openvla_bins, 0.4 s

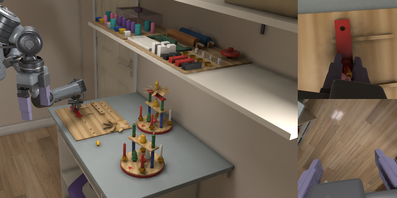R -339 28 1034, -4 91 41, -23 39 -89, 94. L -483 61 2263, -14 65 75, 97 -7 24, 21. Base. Camera 1043, 4 -91 -41

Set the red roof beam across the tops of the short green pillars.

128 128 128 128 128 128 255 128 128 128 128 128 128 46 128 128 128
